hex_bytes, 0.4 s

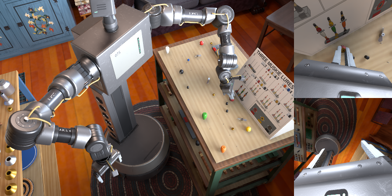R -266 1114 449, 0 100 0, -64 0 -77, 110. L 397 1307 961, 36 92 -13, -34 0 -94, 13. Base. Camera 1355, -7 80 60, 100 9 0

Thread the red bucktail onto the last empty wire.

80080080080080080000082C7CC6F4800800800FFF800800800
